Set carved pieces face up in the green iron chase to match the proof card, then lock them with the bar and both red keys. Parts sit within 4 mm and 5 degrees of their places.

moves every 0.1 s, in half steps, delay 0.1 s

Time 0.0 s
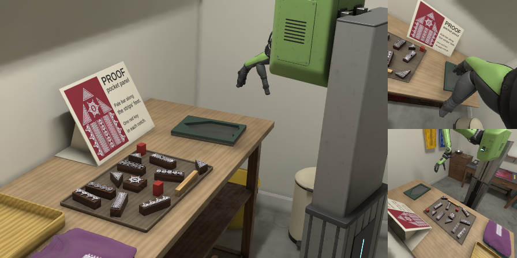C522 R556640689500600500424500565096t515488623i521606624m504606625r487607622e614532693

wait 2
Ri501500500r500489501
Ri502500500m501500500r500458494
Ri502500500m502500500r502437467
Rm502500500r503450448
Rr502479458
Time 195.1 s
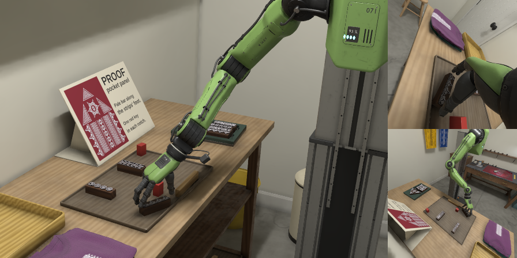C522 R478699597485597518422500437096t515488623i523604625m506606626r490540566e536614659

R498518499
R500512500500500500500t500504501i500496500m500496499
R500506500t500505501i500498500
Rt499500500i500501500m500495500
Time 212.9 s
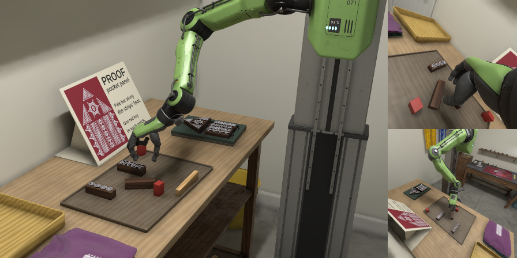C522 R466683632493600499400493499041t515513625i524569626m506568625r490540566e506587687

Rt500506500i500494500m500495500
Rt500506500i500494500m500495500
Rt500506500i500494500m500495500
R500502500t500506500i500494500m500494500
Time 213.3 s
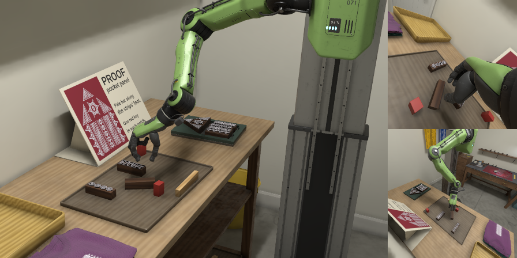C522 R466683633493600499400493499027t515520625i524562626m506561626r490540566e506587687

R500510500t500507500i500494500m500494500e500510500
R500516500t500507500i500493500m500494500e500516500
R500512500t500507500i500493500m500494500e498512499
Rt500507499
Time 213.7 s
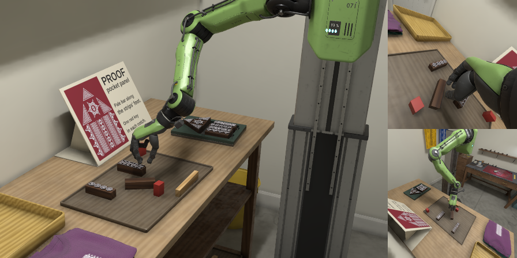C522 R466685632493600499400493499012t515528625i524554626m506554626r490540566e506589687

Rt500507499
R503500499t500506500
hold
Rt500504500
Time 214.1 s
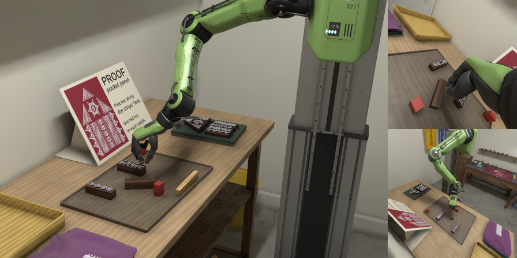C522 R466685632493600499400493499000t515535624i524550626m506551626r490540566e506590687

R500488493499500502500t500505500
R501472487500502504500t499505500
R506452475497502508500t499505500
R510434466495502511500t500507497i499496498m500496498r500500499
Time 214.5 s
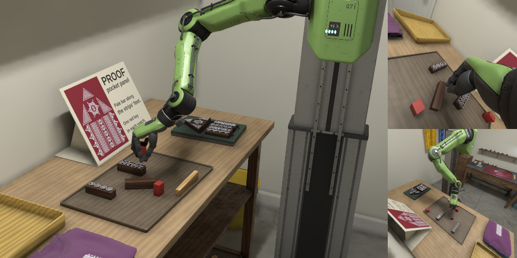C522 R466682631491600499400491500000t515540625i524551626m506551626r490540566e504588687

R514422459496502514500t501511496i498494498m500494497r500500497
R518418457495502516500t501509496i498495498m500495497
R523412453494500517500t500503499i499499499m500498499r500500497
R525406449492498521500t500502499r500500497
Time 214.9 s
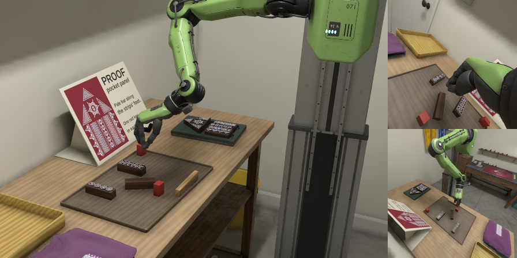C522 R469665622480598495402480501000t515542624i523548625m507550625r490541564e495575680

R528404449490498524500t501504499r500500497
R530402448488496526500r500501498
R531406451488496526500t501504499
R529414457487494525500m499499499
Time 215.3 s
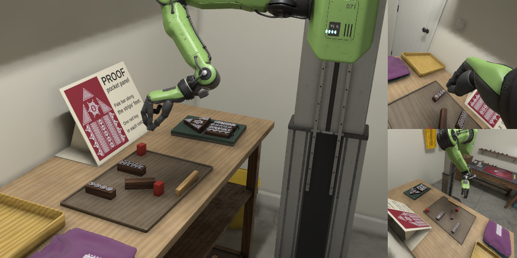C522 R474645611464592487407464501000t514540624i523548625m507550625r490541560e485560661

R527420460485494524500
R527424460483492523500
R524438466486492519500i501501500
R519454474489494514500
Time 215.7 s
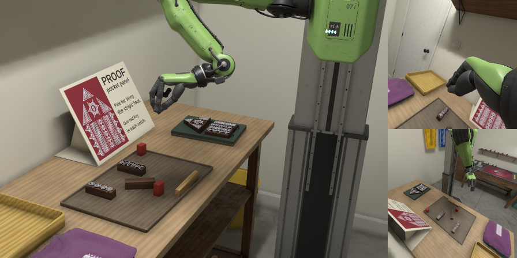C522 R480628602451583475414449501000t514540624i523548625m506550625r490541560e483551643

R511474486493496507500
Rt501503498i500502500
hold
R499500502r500500501
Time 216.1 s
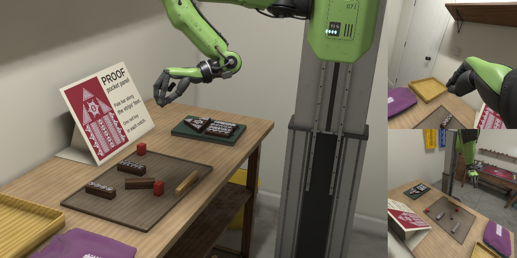C522 R482623599448580470416445501000t514540624i523548625m506550625r490541560e483548634

hold
R494508506503502499500t500499500i502509502m501504501
R485522512508504495500t500484502i504520503m501518503r500499503
R475542525514506490500t500472501i502533501m501529501r500499505
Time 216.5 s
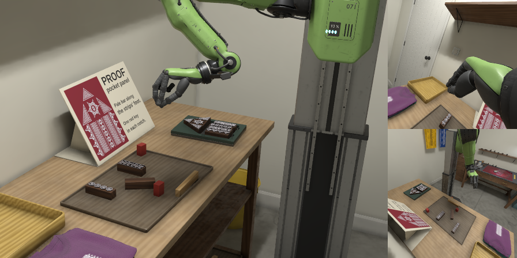C522 R481625600448580472416446501000t514539624i524550626m506552625r490541561e483548635

R468560536518508486500t500472500i501529500m500529499
R466574547522508483500i499520497
R464582553523506482500i499509498
R465588559526502481500t501498500i499503499
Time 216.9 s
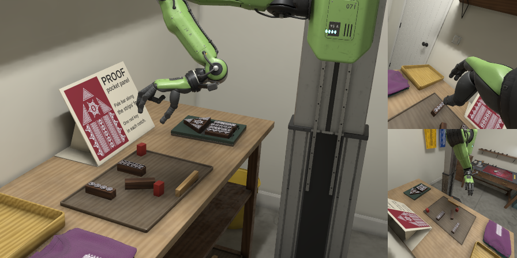C522 R474638608455588486411455499058t514510624i525583626m507583625r490540566e483553649

R464590565529500480500t501500500
R466588569527498479500
R468582570524498480500
R472574567521496482500
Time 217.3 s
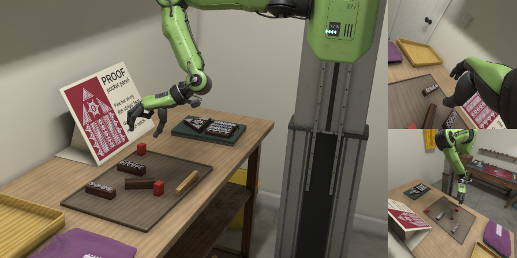C522 R467657623468595504405469491060t515509624i524584626m507584625r490540566e486561664

R477566563518494483500
R480554554516494486500
R486540541511494490500
R494524525506496494500
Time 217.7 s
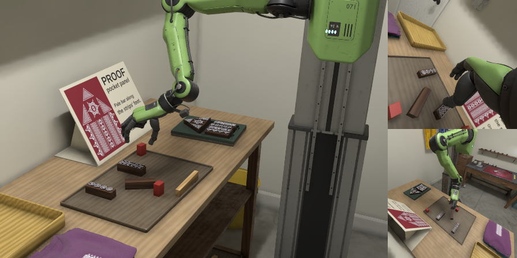C522 R462670636479596515403481484060t515509624i524584626m507584625r490540566e491568675

hold
R500500500500500500500
hold
hold
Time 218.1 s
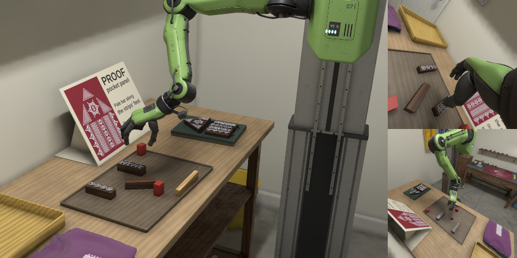C522 R462672638480597517403483483060t515509624i524584626m507584625r490540566e492569677

R498500496494508501500t500503500i500499499m500499500
R494500494488516504500t500506500i500491499m500490500
R495502490481528507500i500495500
R497506482477536507500t500505500i500495500m500495500
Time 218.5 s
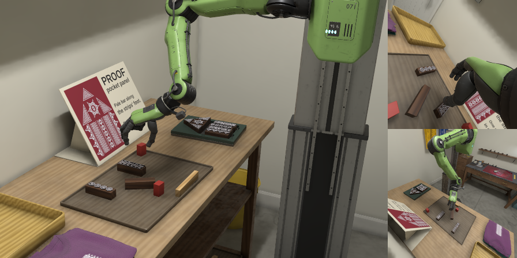C522 R461672637480597513402481491051t515513624i524579625m507579625r490541566e494572679

R500510474474542507500t500504500i500496500m500498500
R501512468473544505500t500504500
R502518463475548503500t500501500i499500500
R502522459477552502500t500507499i499497500m500496499r500500499
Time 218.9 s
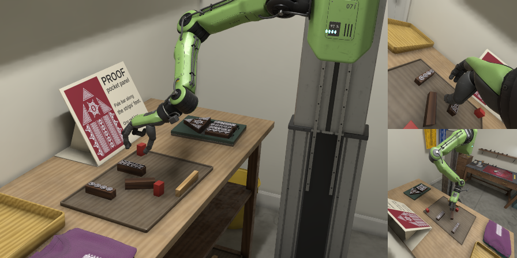C522 R461675631478598501406478525042t515518624i524574625m507575625r490540566e503589685

R507524452481556500500t500502500i500499500m500499500r500499500
R512526446486558496500t500508499i500496500m500497500r500500498
R517526442491556492500t500498501i500501501m500502501r500500501
R521524445496552488500
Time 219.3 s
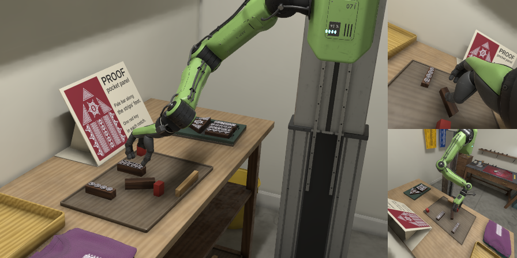C522 R463681621479598498424485563034t515523624i524572625m507572625r490540565e514611674

R524518447502548485500i500502500
R526514450505544484500
R525508457505534484500
R522504469505522489500
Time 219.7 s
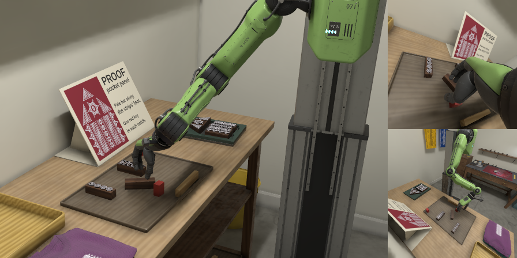C522 R469685610490599505448491585040t515520625i523574625m507574625r490540566e519623653

R513502482502512494500
hold
hold
hold
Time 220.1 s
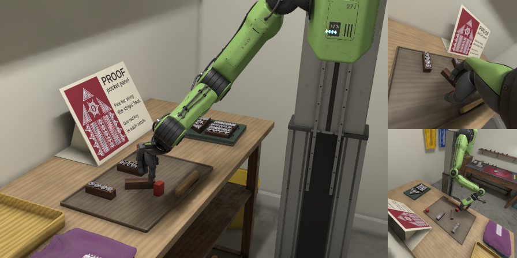C522 R471685607495600507455492589040t515520625i523574625m507574625r490540566e520625644

hold
hold
R500498500 B504500501
B516500505
B532500509
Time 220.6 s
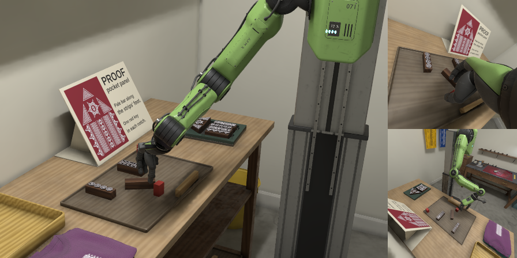C522 R471685606495600506454492589040t515520625i523574625m507575625r490540566e520625644

B546501514
B553501516
B553501516
B546500512
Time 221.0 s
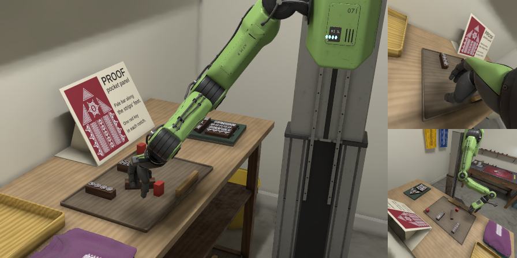C522 R467685581494600506451492586040t515520625i523574625m507575625r490540566e515625624

R502498508500500500500 B533500510
R502498508 B517500505
B504500496
B499500480
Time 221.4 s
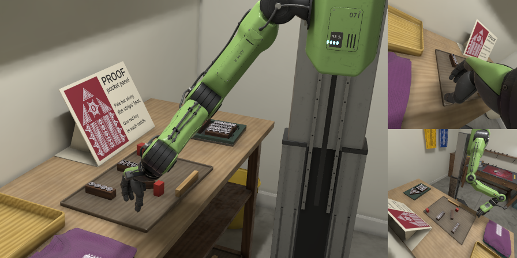C522 R465685566495600507449491585040t515519625i523574625m507575625r490540566e512625608

B499500462
R499500502 B500500447
B500500437
B500500430
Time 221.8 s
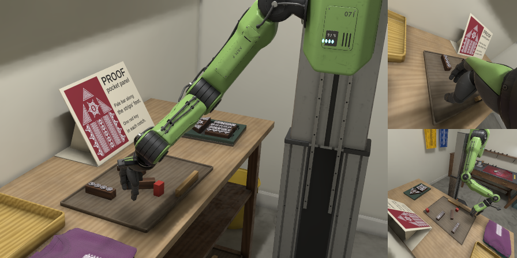C522 R461685584495600507459491591040t515519625i523574625m507575625r490540566e512625617

R501500503 B500500428
B500500431
B500500440
B500500452
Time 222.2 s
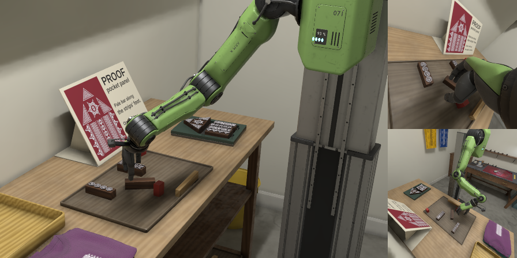C522 R458685614497600508478491597040t515519625i523574625m507575625r490540566e514625636

B500500467
R502498497 B500500484
R500498496
hold
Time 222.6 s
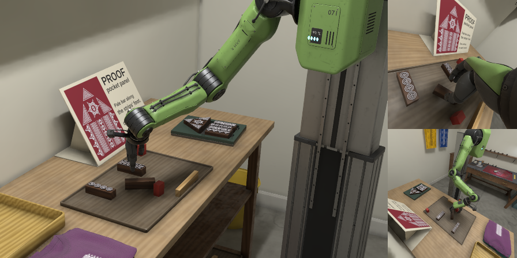C522 R458685626497600508486492599040t515519625i523574625m507575625r490540566e517625645

hold
hold
hold
R506510506
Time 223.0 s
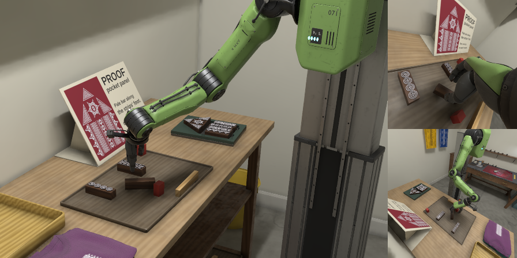C522 R458685625497600508486492599040t515519625i523574625m507575625r490540566e517625645

R512524515
R519538522
R523546527
R522548526498498499500
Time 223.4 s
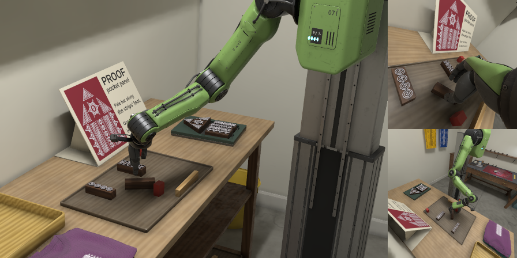C522 R461691628498600508486492599040t515519625i523574625m507575625r490540566e519625646

R517544518
R509536508496498500500
R503530502
R502524501498500499500
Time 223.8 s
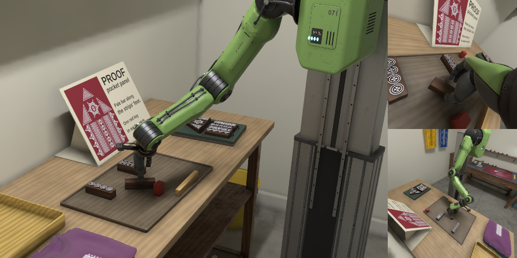C522 R464699632498600506485494599040t515519625i523574625m507575625r490540566e522627647

R500522500498500499500
R499518502497500501500
R500512504
R499504509
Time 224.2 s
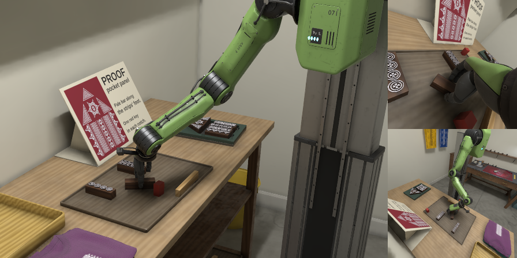C522 R463703632498600504485496599040t515519625i523574625m507575625r490540566e522627646

R499502513503500499500
R498500515
R497500512502500501500
R499500509
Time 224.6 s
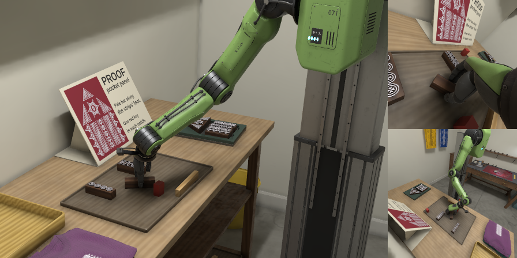C522 R463704634499600506485494599040t515519625i523574625m507575625r490540566e522627647

hold
R502498494
R501498487498500499500
R502498485
